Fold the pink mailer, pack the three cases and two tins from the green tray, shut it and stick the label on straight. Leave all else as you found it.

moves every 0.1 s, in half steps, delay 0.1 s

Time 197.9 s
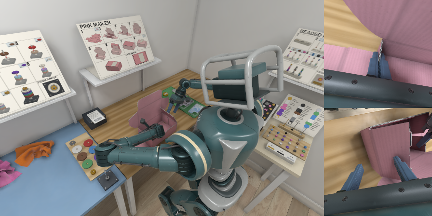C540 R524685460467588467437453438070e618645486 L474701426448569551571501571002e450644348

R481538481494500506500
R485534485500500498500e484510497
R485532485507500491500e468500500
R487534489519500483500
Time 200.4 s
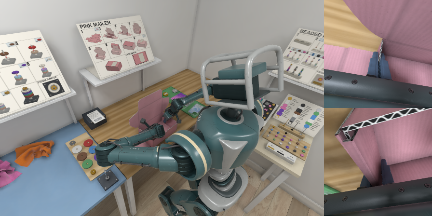C540 R517708463473593526429499430011e598647484 L475701427449569551571501570002e451644349

R502528502
R502530500
R502530500
R502532502
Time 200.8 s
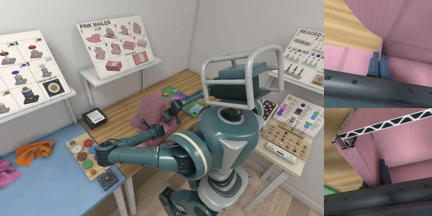C540 R517710463474593527429500430010e597648484 L475701427449569551571500570002e451644349

R502532502
hold
hold
hold
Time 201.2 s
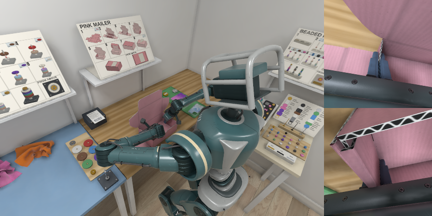C540 R517710463474593526429500430010e597648484 L475701427449569551571500570002e451644349

hold
hold
L498502502500500500500
hold
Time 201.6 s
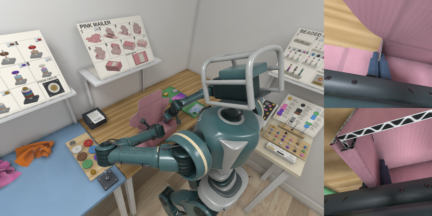C540 R517710463474593526429500430010e597648484 L475701427449569551571500570002e451644349

hold
hold
L498502502500500500500
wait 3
R500518502500500502495 L498502502500500500515
R498510502500500502495 L498502502500500500518
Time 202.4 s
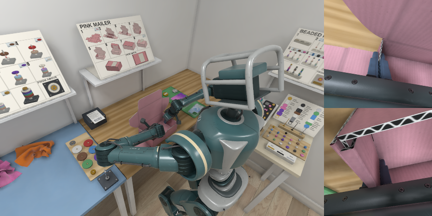C540 R517710463474593526429500430010e597648484 L475701427449569551571501570002e451644349

R498508502502500502495
hold
hold
L502498498
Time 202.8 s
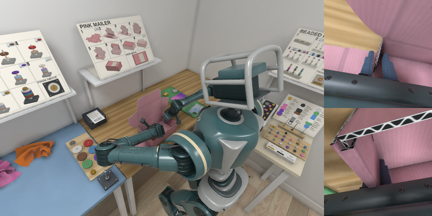C540 R517710463475593526429500430009e597648484 L475701427449569551571501570020e450644349

L515482485502500500500
L528464470504500500500
L535450461
L531448462502494496496
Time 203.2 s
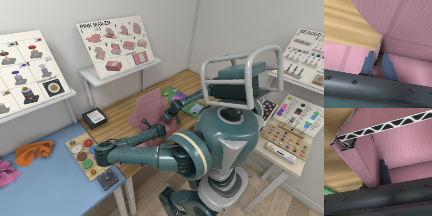C540 R517710463475593526429500430009e597648484 L478697424449569552571500570020e450643348

L512462465506468473500
R498508502500500502500 L487480465511440451495
R498508502498500504500 L475490464514426439500
R498506502494500506500 L475490464516424437497
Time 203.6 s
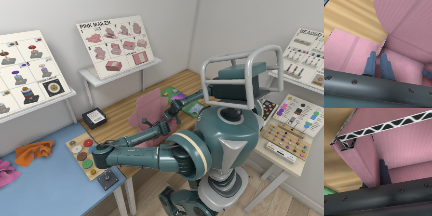C540 R517710463475593526429500430009e597648484 L481689417450573547559489580012e449642344

R498506502493500509500 L475490466515424435500
R500506502493500509500 L475490466516424437500e501484426
R500506502495500508500 L475492464514422437500
R500506502495500508500 L473492464512422439492
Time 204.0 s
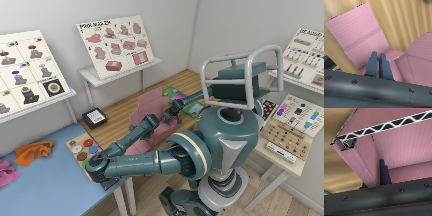C540 R517710463471593522429494430009e601649484 L476687409467589532497465594008e449641330

R500506502496500506500 L471498464510420441500
L469504464508416443500
L465512464502414444500
L459518465496412446500
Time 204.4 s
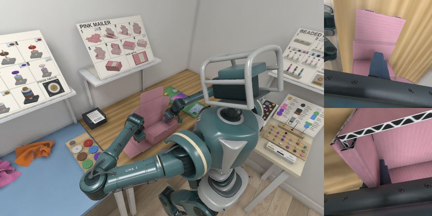C540 R517710463467593518429489430009e603649485 L470686400493596528426476564000e452638313

L455526465490410451500
L456530467486410451500
L456532467486410451500
L453532465484410451500
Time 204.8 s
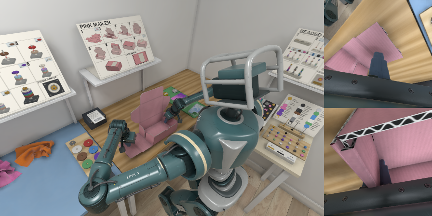C540 R517710463467593518429489430009e603649485 L462690394510596525401507512000e455636304

L453530465485410453500
L458528469487416455500
L472518480492446473500
L489508493495480490500
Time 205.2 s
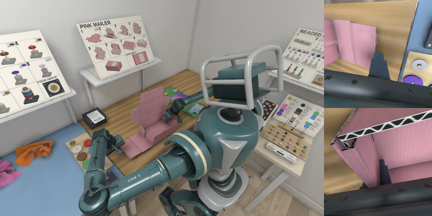C540 R517710463467593518429489430009e603649485 L451697386529591529429540443000e457636299

hold
hold
L505528512
L514556523e490514523
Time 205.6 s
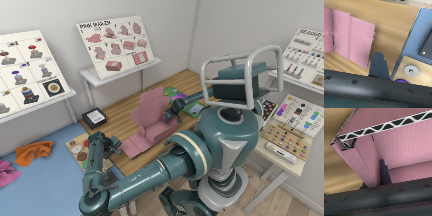C540 R517710463467593518429489430009e603649485 L450698385530591529436542436000e458635299

L526562532
L533540538502500500500
L535502536
L528464532500500500514
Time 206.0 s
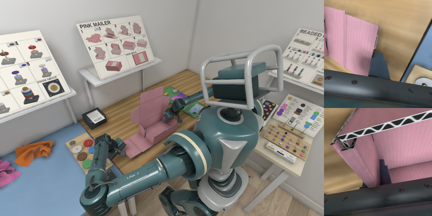C540 R517710463467593519429489430009e603649485 L455708391531591529436542436000e455639304

R496506494504500500500 L531442536500500500512
R491506489506500498500 L535444536500500500523
R491508491508500495500 L526448530
R493508492508498495500 L524452528502500500523
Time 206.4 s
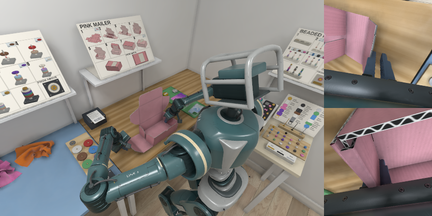C540 R518710464472593523429495430009e601649485 L460699397530591529436542436016e454639307

R496508494506498498500 L524458528
L526460528500500500519
L528464530500500498500
L531470534500500498519
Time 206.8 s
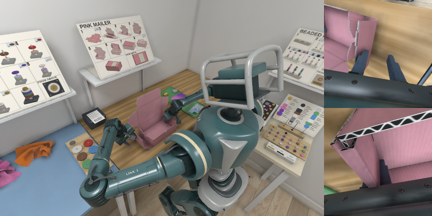C540 R517710464475593526429500430009e598648484 L465690402530591530436542436047e453639311

L537476539502500498500
L541480545504500498508
L545490547504500496500
L547500547506500496500
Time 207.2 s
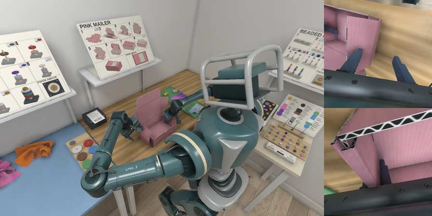C540 R517710464474593526429500430009e597648484 L473684410531590531436544437069e451640319

L545516547508500493500e497516540
L541530541507500491500e498516528
L530536530507500491500e501518516
L522536521506500494500e505524512
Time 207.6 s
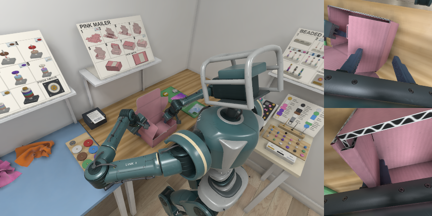C540 R517710464475593526429500429009e597649484 L483687420535587534438549438069e450643327

L517532517500500500500e503520520
L515530515493500509500e500512532
L511534511483500517500e497502548
L507538508474502526486e499500566
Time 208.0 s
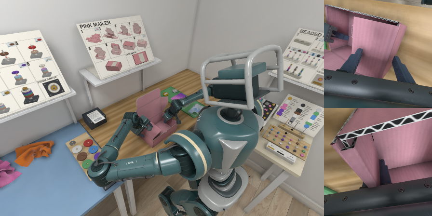C540 R517710464475593526429500429009e597648484 L486693423536586536439551439069e450647331

L500534500466502532500
L494524494465500537472
L491520491466500534500
L489522493472500532490
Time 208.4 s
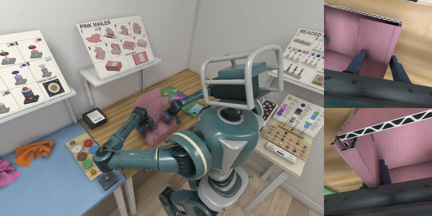C540 R517710464475593526429500429009e597648484 L486700423514598514430520431052e451646346

L484530505496498532493
L475538518523498534490
L474532522537500535496
L476524524536502533500
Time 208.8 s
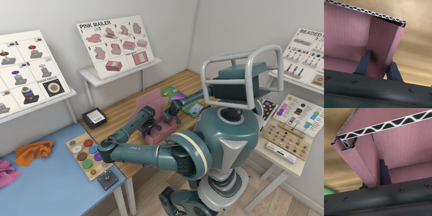C540 R517710464475593526429500430009e597648484 L483705424489599510429499429033e452646353

L483512517524500522500
hold
hold
hold
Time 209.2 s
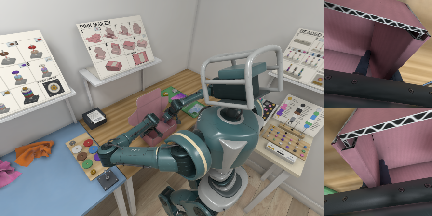C540 R517710464475593526428500430009e597649484 L480708427474593526429500429034e452649351

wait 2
L494502496500500500490
L492502495500500500490
L489502493500500500476
L489504493500500500490e495492488
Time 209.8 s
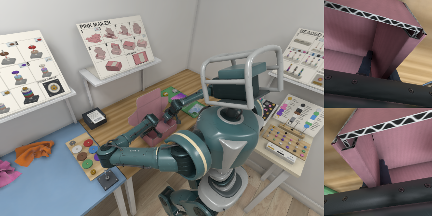C540 R517710464475593526428500430009e597648484 L479708426474593527429501429025e452648350

L493506492498500500490
L500510500498500500497
L498514500498500502500
L500520502
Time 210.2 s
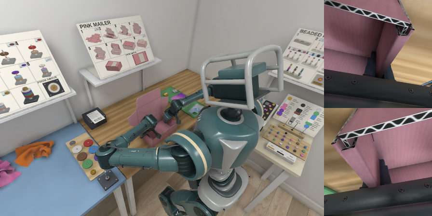C540 R517710464475593526429500430009e597648484 L477708425474593527429501429010e451647348

L502526502
L502530502
L504530502500500498496
L504528502500500498508
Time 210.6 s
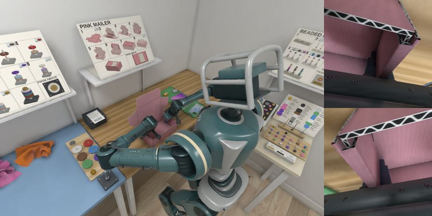C540 R517710464475593526429500430009e597648484 L477710425473593527429500430010e452648348

L504530502
hold
hold
hold
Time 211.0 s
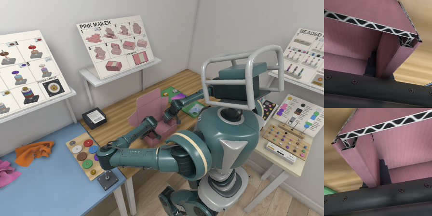C540 R517710464475593526429500430009e597649484 L477711425473593526429500429010e452649349

hold
R498502498500500502514 L502516502500500498514
R498498498500500502519 L502506500500500498518
R496494498 L502494502
R498486500500498500513 L502480500502500500513
R507454491496498496500 L509448491498500496500
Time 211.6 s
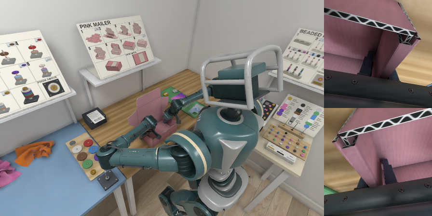C540 R517710464475593526428500430028e597648484 L478710425475593525429500430027e452649348

R519422485491500493503e503456512 L517420481491500493504e490458499
R525406478489500491500 L520408474489500491500e490452501
R531412482489500489507 L516412469487506491500e489454491
R558442498489502489500 L494434446482540495500e486458451
